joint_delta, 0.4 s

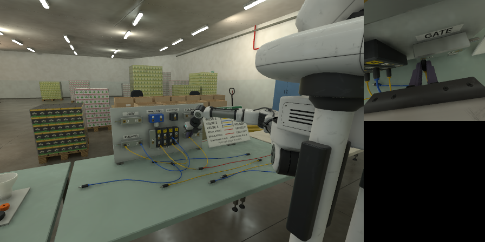R joints 47 96 -90 85 73 -63 44, 942 -44 134, 58 1 -82, 0 -100 -1, 12. Torso joints 612. Base. Camera -26 490 475, 87 -44 -21, -44 -90 1

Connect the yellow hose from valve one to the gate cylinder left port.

R488495489481476531505488 B500500500
